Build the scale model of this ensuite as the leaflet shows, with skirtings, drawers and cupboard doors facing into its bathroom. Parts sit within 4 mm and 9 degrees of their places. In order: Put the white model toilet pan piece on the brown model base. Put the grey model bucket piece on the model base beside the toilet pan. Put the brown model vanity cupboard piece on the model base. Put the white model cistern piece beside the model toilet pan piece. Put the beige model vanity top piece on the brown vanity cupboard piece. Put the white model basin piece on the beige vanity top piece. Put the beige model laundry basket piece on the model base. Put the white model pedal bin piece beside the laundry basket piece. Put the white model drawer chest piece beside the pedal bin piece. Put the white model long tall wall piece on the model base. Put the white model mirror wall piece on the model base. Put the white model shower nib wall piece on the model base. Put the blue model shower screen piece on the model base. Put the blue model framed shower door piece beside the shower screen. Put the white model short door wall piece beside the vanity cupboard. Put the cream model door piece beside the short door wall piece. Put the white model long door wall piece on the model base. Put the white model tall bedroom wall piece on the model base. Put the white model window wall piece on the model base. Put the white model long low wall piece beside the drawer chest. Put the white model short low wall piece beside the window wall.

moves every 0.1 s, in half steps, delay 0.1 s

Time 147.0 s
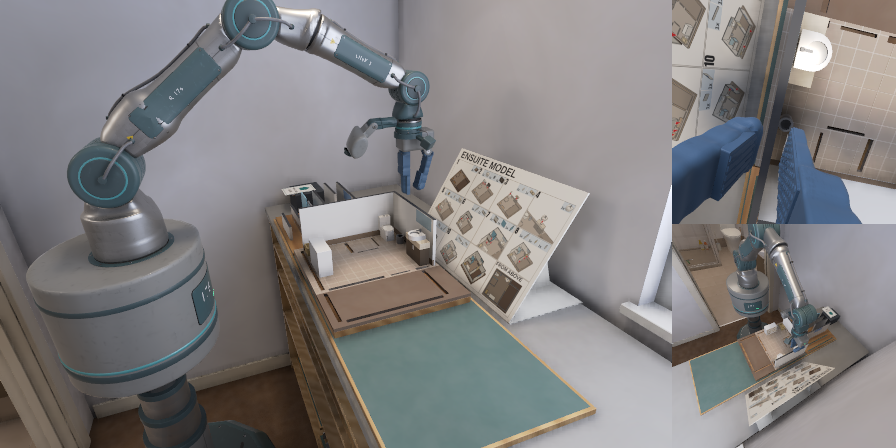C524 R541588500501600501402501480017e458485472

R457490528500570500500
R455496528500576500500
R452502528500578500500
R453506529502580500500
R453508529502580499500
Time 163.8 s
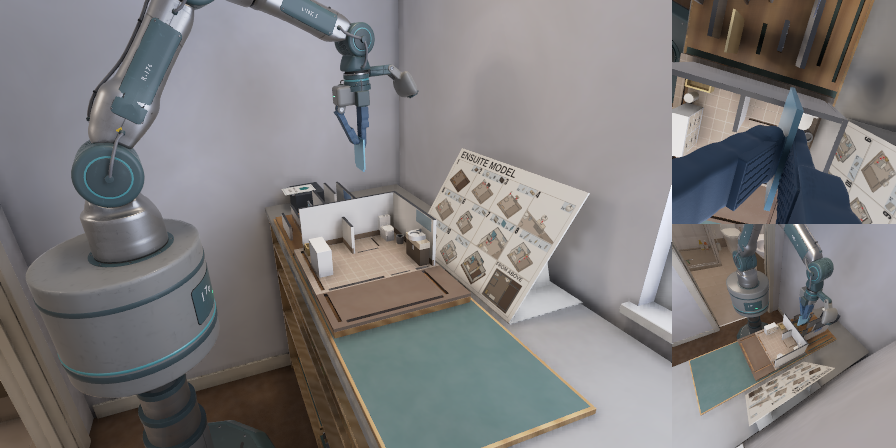C524 R514563516501600501595498531002e434465475

R525594468
R516614478
R506626487
R500626494
R496614499
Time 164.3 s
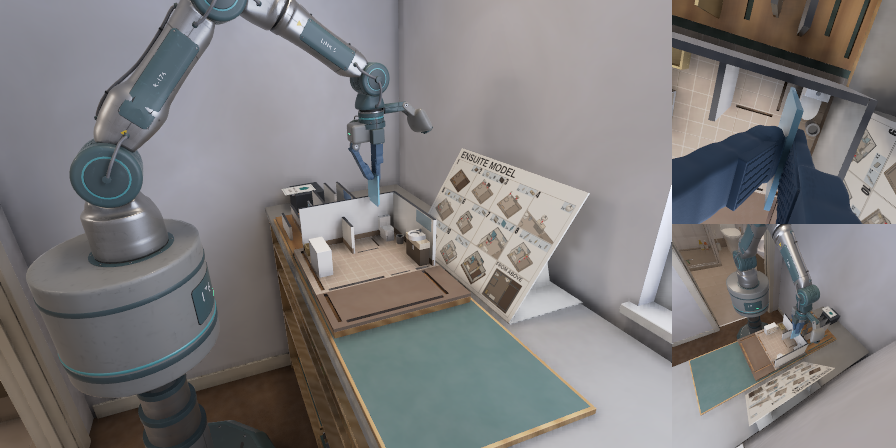C524 R520587509502600501595498531002e445473476

R498598499
R498572499
R498548499
R496520499
hold
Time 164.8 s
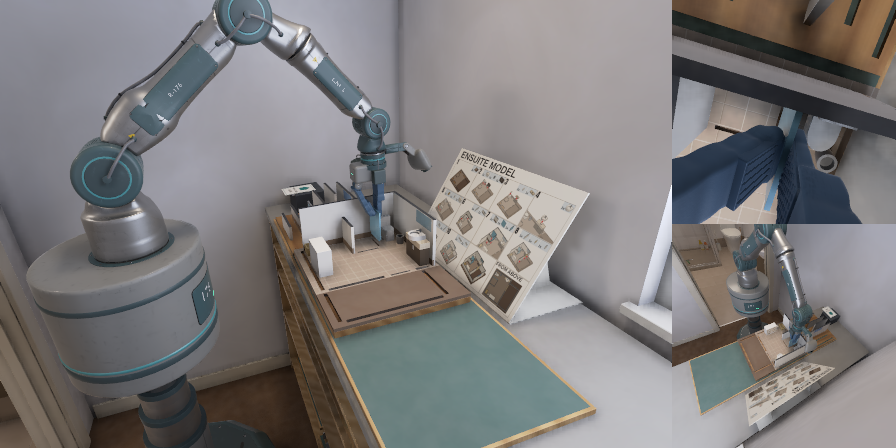C524 R521610509502600501595498531002e453483480

R499496497
hold
R499498497
R497500501
R497502503497500501500
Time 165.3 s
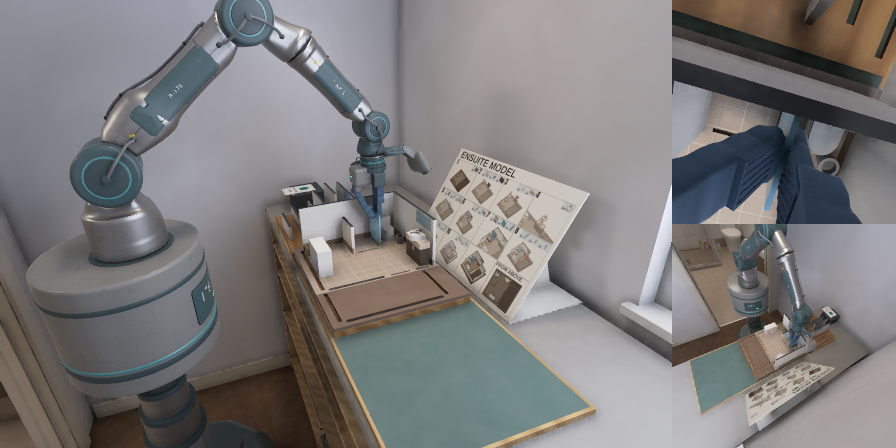C524 R520611509502600501595498531002e454483480

R497502501
R498504499
R499504497
R499506497
R499506497
